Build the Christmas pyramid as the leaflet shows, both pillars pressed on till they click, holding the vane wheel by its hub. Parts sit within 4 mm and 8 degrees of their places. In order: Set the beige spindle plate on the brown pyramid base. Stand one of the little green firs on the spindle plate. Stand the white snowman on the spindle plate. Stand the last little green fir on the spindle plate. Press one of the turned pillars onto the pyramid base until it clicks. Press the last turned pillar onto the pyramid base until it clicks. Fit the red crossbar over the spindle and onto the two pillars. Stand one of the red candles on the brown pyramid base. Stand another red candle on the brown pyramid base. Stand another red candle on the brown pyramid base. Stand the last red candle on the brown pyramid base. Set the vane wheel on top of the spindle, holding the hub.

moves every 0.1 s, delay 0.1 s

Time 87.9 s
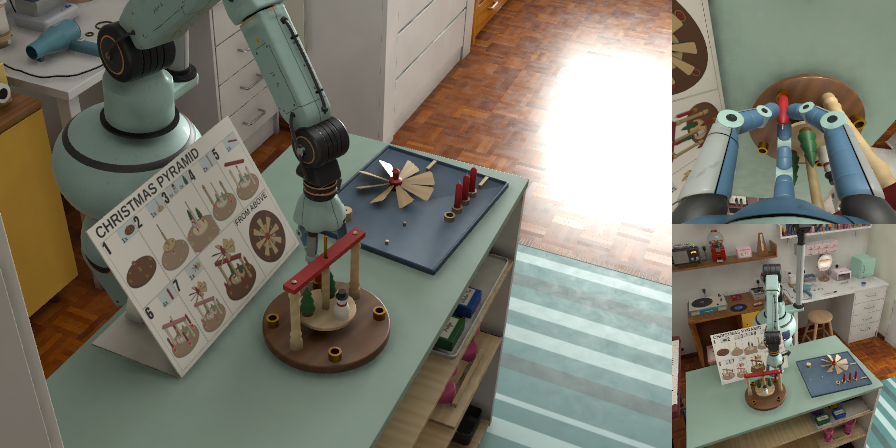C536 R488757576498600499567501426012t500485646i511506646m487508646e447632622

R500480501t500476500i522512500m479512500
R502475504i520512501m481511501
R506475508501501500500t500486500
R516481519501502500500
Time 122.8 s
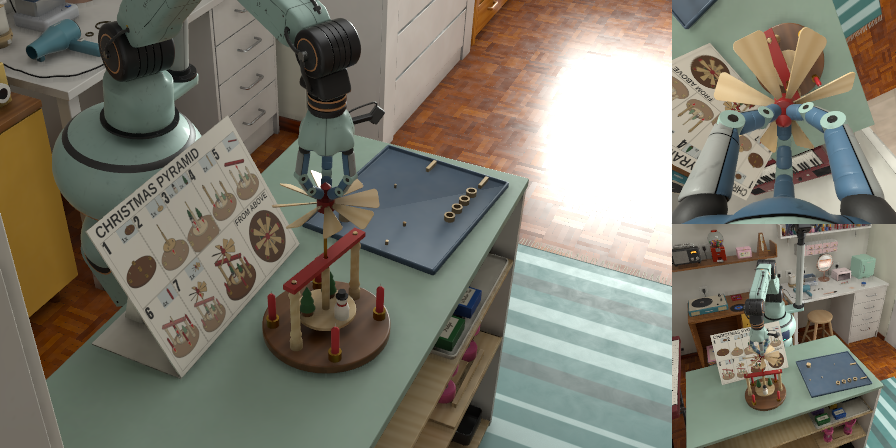C536 R491703553499600503497503400008t500488646i510506645m489507645e439628620

hold
R500501500
hold
hold
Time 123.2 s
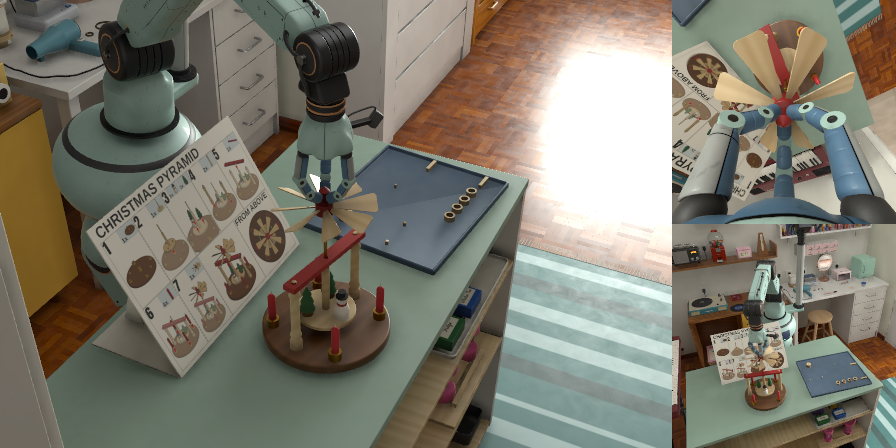C536 R491704552498600503497503400008t500488646i510506645m489507645e439628619

R500508501
R501517501500501499500
R501520500
R500519500
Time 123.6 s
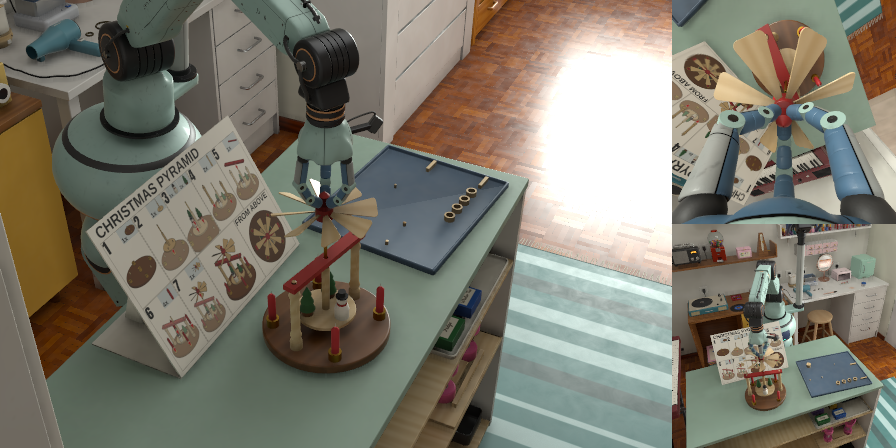C536 R491707552499600503497503400008t500488646i510506645m489507645e440629619

R500515500
R501510500
R500508500
R500509500
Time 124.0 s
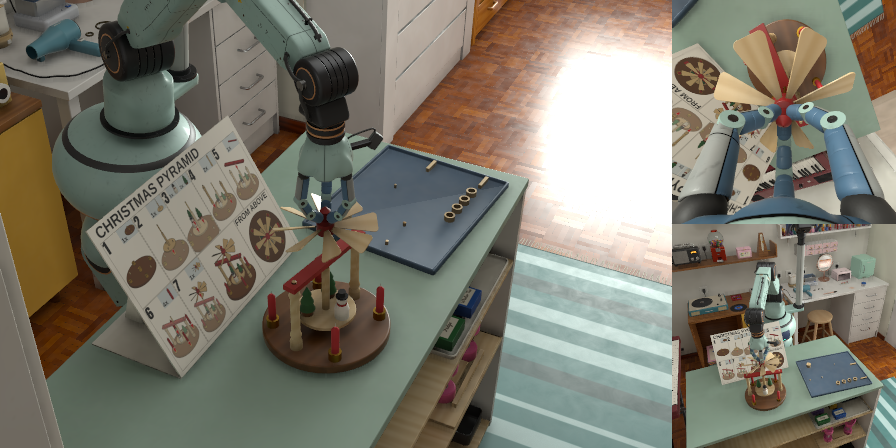C536 R491714552499600503496503400008t500488646i510506645m489507645e441630618

R500509500
R500509500
R500506500
R500504500
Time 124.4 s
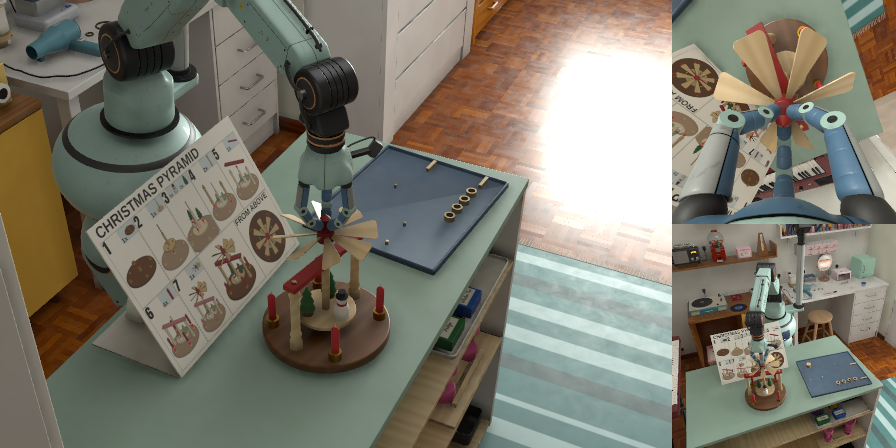C536 R491718552499600503496503400008t500488646i510506645m489507645e441631617

hold
hold
hold
Rt500506497i492496496m508495496
R500499500t500499500i499500500m501500500
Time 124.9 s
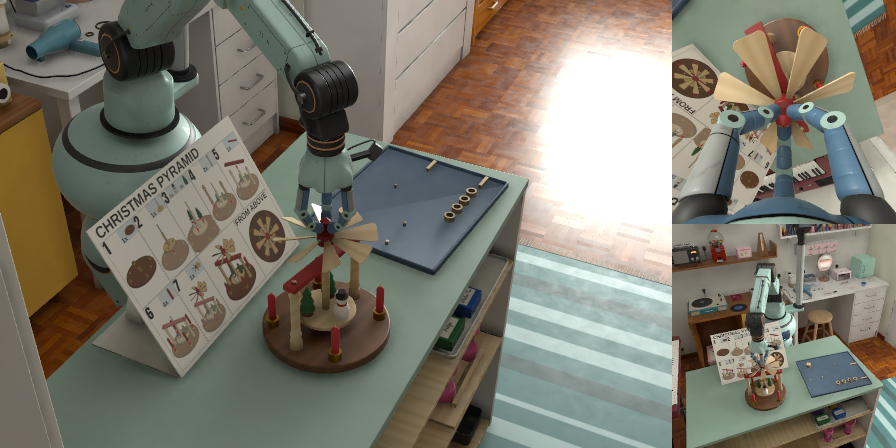C536 R491719552499600503496503400008t500488646i510506645m489507645e441631617

Rt500498500i502501500m498501500
Rt500496500i503502500m497502500
Rt500489500i510506500m491505500
R500498500t500477500i521512500m479512500
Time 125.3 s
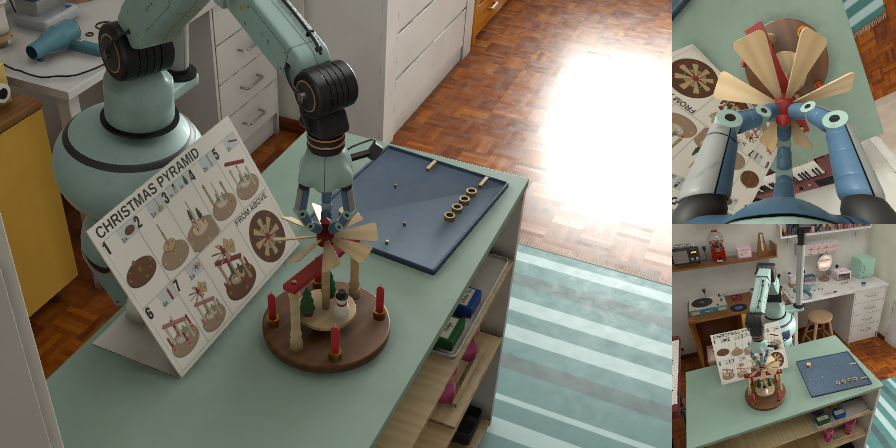C536 R491719552499600503496503400014t500484646i512508646m487508646e441631617

R500489500t500474501i524513501m477513501
R499479501
R498474508500497500500t500491500m491505500
R496474516500492500500
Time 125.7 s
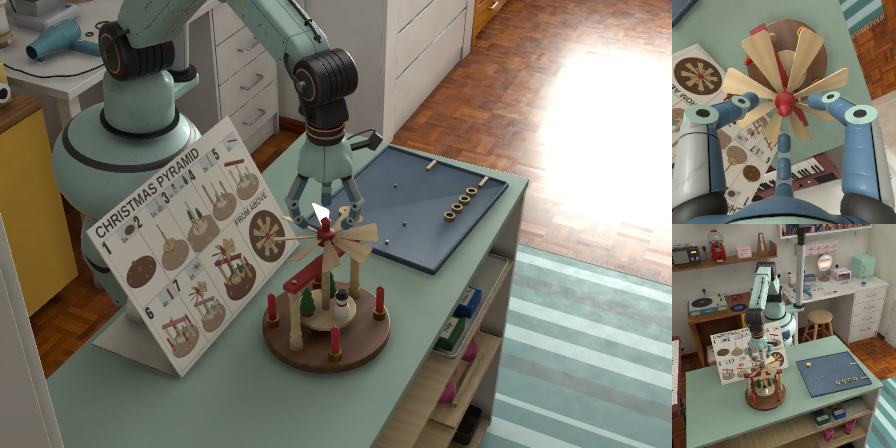C536 R491713553499600503497503400066t500458647i535520647m465521647e440630618

R492477532500483500500i501501500
R489479546500475499500
R487480554499468499500
R486482555499465500500
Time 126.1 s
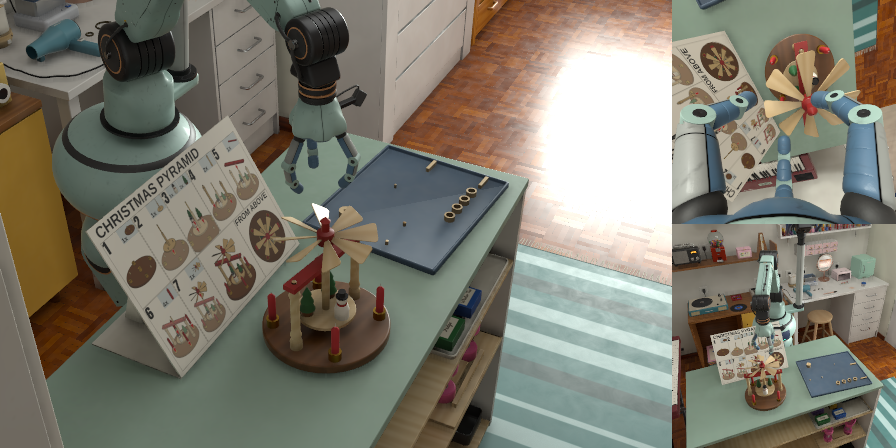C536 R488703568500600501526501403070t500457646i537521647m463522646e435619629

R487485554499468500500
R488488548500474500500
R491494534501483500500
R495501520501491500500
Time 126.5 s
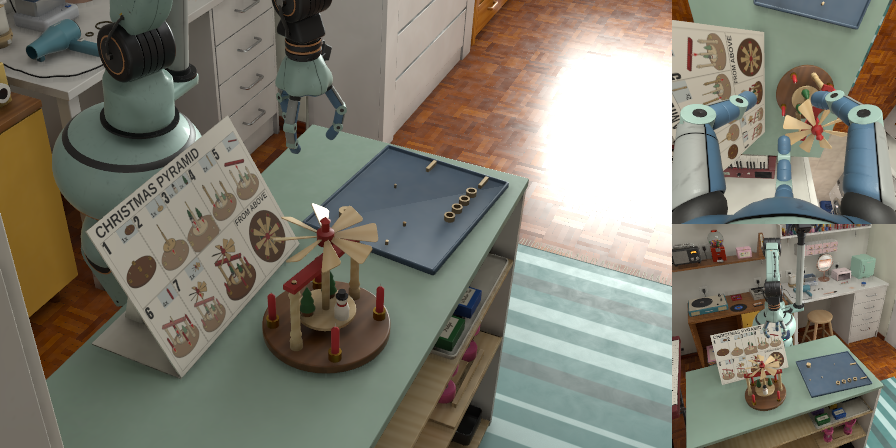C536 R482697590501600499564499423070t500457646i537521647m463522646e424607647

R498504509501496501500
R500504503
hold
hold
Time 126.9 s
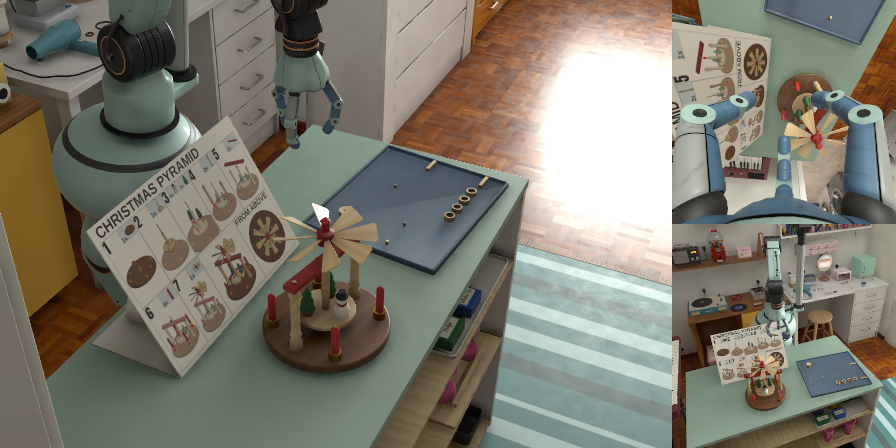C536 R482698594500600500568500427070t500457646i537521647m463522646e422606650

hold
hold
hold
hold
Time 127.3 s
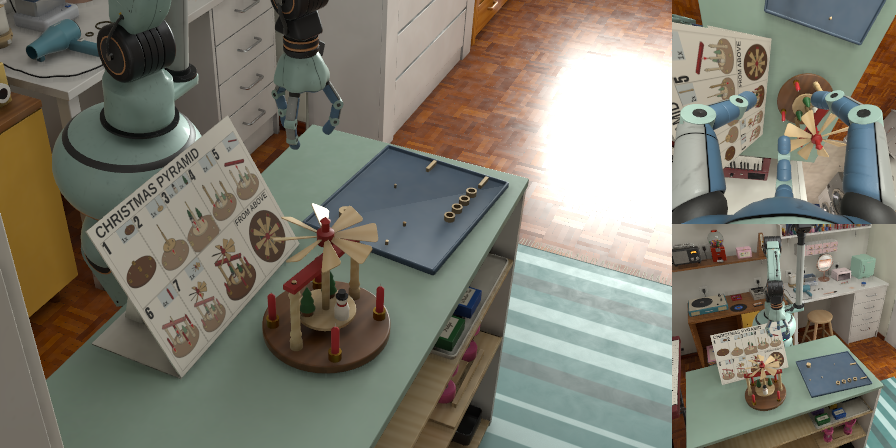C536 R482698594500600500568500427070t500457646i537521647m463522646e422606650

hold
hold
hold
hold
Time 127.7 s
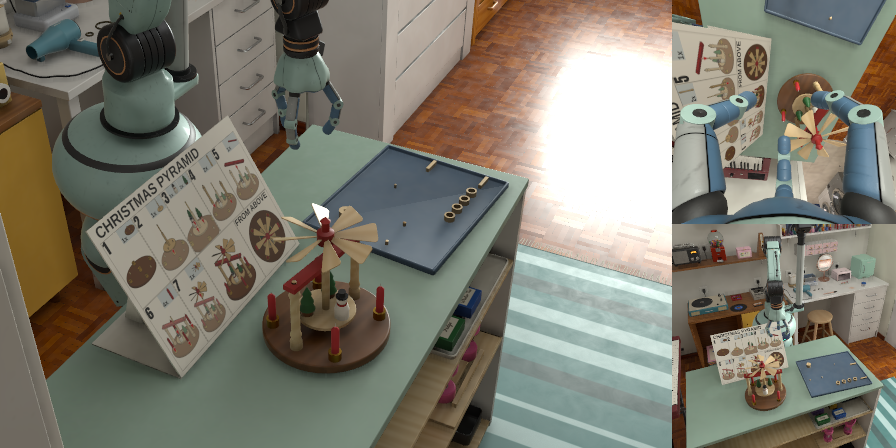C536 R482698594500600500568500427070t500457646i537521647m463522646e422606650

done
